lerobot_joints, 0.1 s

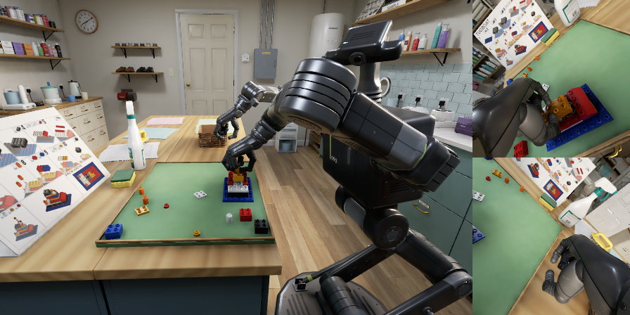R joints 141 75 -115 128 -101 69 -131, 450 -290 114, 5 1 -100, 99 10 5, 5, tips 17 32 106, 18 62 107, 6 43 74, -10 40 66, -22 39 59. L joints 127 13 -103 118 72 -78 104, 428 -40 76, 4 -1 -100, -99 10 -4, 8, tips 18 -31 106, 18 -63 108, 6 -45 64, -10 -42 57, -22 -41 52. Torso joints 188. Base. Camera 513 646 392, -11 -93 -35, -99 11 1
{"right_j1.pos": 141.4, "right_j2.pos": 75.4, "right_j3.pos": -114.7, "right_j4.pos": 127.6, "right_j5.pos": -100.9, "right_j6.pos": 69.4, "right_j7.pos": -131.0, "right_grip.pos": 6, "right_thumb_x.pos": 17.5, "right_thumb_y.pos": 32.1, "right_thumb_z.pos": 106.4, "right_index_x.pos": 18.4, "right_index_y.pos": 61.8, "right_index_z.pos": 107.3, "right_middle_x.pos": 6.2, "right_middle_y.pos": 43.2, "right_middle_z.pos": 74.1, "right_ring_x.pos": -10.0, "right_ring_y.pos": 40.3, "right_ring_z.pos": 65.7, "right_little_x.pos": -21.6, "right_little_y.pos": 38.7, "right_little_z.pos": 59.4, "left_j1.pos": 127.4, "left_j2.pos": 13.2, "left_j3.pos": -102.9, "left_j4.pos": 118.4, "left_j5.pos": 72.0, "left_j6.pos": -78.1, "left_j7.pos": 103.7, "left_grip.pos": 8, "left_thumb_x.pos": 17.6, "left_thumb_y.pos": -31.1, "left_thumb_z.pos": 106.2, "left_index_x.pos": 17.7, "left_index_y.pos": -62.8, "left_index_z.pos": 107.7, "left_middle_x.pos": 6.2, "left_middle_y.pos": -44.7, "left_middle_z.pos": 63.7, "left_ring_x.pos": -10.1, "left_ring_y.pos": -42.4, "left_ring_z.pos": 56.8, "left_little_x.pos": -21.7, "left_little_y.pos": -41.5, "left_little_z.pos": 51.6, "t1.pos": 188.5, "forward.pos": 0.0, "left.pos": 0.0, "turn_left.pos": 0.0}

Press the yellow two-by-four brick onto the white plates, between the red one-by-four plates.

{"right_j1.pos": 141.3, "right_j2.pos": 75.4, "right_j3.pos": -114.7, "right_j4.pos": 127.6, "right_j5.pos": -100.9, "right_j6.pos": 69.4, "right_j7.pos": -131.0, "right_grip.pos": 5, "right_thumb_x.pos": 17.4, "right_thumb_y.pos": 32.1, "right_thumb_z.pos": 106.4, "right_index_x.pos": 18.3, "right_index_y.pos": 61.8, "right_index_z.pos": 107.3, "right_middle_x.pos": 6.2, "right_middle_y.pos": 43.2, "right_middle_z.pos": 74.4, "right_ring_x.pos": -10.1, "right_ring_y.pos": 40.4, "right_ring_z.pos": 65.3, "right_little_x.pos": -21.2, "right_little_y.pos": 38.8, "right_little_z.pos": 59.1, "left_j1.pos": 126.7, "left_j2.pos": 13.6, "left_j3.pos": -103.3, "left_j4.pos": 118.8, "left_j5.pos": 70.8, "left_j6.pos": -76.8, "left_j7.pos": 102.4, "left_grip.pos": 0, "left_thumb_x.pos": 17.9, "left_thumb_y.pos": -33.9, "left_thumb_z.pos": 104.5, "left_index_x.pos": 18.7, "left_index_y.pos": -59.4, "left_index_z.pos": 106.1, "left_middle_x.pos": 6.2, "left_middle_y.pos": -44.7, "left_middle_z.pos": 63.8, "left_ring_x.pos": -10.4, "left_ring_y.pos": -41.8, "left_ring_z.pos": 56.7, "left_little_x.pos": -21.0, "left_little_y.pos": -40.6, "left_little_z.pos": 51.5, "t1.pos": 188.5, "forward.pos": 0.1, "left.pos": -0.1, "turn_left.pos": 0.0}
